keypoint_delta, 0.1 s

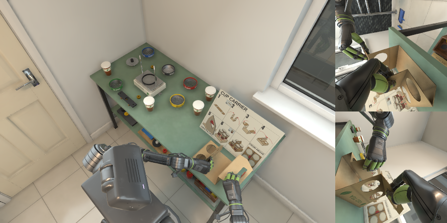R 294 1126 402, 36 47 81, -46 -66 59, 0, tips 21 43 123, 19 59 128, 4 53 126, -11 43 120, -28 48 109. L 192 1183 508, 49 55 68, -75 -13 65, 0, tips 15 -40 124, 22 -52 126, 4 -52 125, -13 -47 121, -28 -48 109. Base. Camera 1266, -2 81 59, 100 3 0

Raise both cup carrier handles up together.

R502512503501515487501517490t498523489i500473490m501489495r500500500l500499499 L509506493487490513486496514t504474488i498514494m501507496r500500500l499501500
